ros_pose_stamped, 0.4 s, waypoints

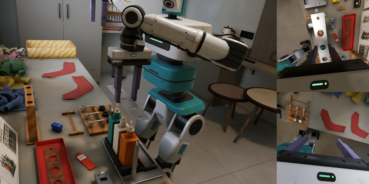R 330 -283 1194, 0 0 -100, 0 -100 0, 128. L 476 299 1035, 1 0 -100, 99 -13 1, 47. Base. Camera 844 889 1362, -53 -75 -40, -84 53 10
right_pose: {position: {x: 0.3297, y: -0.2826, z: 1.1941}, orientation: {x: 1.000, y: 0.000, z: 0.000, w: 0.000}}
right_gripper: {position: 0.1280}
left_pose: {position: {x: 0.4765, y: 0.2988, z: 1.0350}, orientation: {x: 0.752, y: 0.659, z: 0.001, w: 0.003}}
left_gripper: {position: 0.0472}
base: {forward: 0.0000, left: 0.0000, turn_left: 0.000}

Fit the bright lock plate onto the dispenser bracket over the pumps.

right_pose: {position: {x: 0.3302, y: -0.2825, z: 1.1941}, orientation: {x: 1.000, y: 0.000, z: 0.000, w: 0.000}}
left_pose: {position: {x: 0.4766, y: 0.2987, z: 0.9861}, orientation: {x: 0.752, y: 0.659, z: 0.001, w: 0.003}}
left_gripper: {position: 0.0374}
